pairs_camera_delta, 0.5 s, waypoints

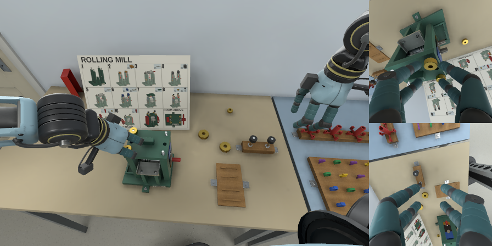R 307 -14 468, -1 62 79, -24 76 -60, 36, tips 19 -26 131, 19 26 131, -19 26 131, -19 -26 131. L -155 56 504, 19 27 94, -89 -37 28, 30, tips 19 23 131, 19 -24 131, -19 -23 131, -19 23 131. Base. Camera 1486, 0 -62 -78

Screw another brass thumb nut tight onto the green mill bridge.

R: position x=+0 y=+0 z=+0 rotation rx=+0.1 ry=+0.0 rz=+0.0 grip=+1 thumb thumb_x=+0 thumb_y=+0 thumb_z=+0 index index_x=+0 index_y=+0 index_z=+0 middle middle_x=+0 middle_y=+0 middle_z=+0 ring ring_x=+0 ring_y=+0 ring_z=+0 | L: position x=-5 y=-2 z=+5 rotation rx=+1.3 ry=-13.7 rz=-18.9 grip=-6 thumb thumb_x=+0 thumb_y=-3 thumb_z=+0 index index_x=+0 index_y=+2 index_z=+0 middle middle_x=+0 middle_y=+9 middle_z=+0 ring ring_x=+0 ring_y=-10 ring_z=+0
